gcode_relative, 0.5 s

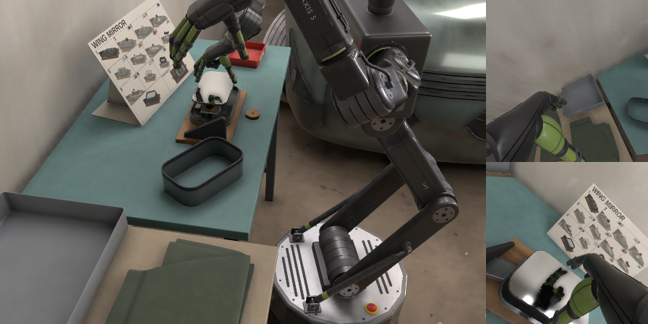R 431 -232 946, -2 1 -100, 97 -23 -2, 96, tips 15 -12 123, 24 107 124, 6 107 125, -10 41 73, -22 39 67. L 459 382 1353, 0 0 -100, -100 0 0, 96, tips 15 12 123, 21 -106 124, 4 -106 125, -13 -107 122, -28 -104 102. Base. Camera 480 1217 1791, -7 -77 -63, -100 9 1

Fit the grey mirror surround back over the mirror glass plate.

T1 G91 G1 X7.0 Y20.1 Z9.1 A0.0 B0.1 C-2.8 S76.2
T1 M100 (thumb) -0.2 15.5 1.4
T1 M100 (index) -0.3 -16.7 1.5
T1 M100 (middle) -0.1 -14.8 -0.5
T1 M100 (ring) -0.1 0.1 -4.4
T1 M100 (little) -0.5 1.0 -2.1
T2 G91 G1 X-0.1 Y-0.3 Z0.1
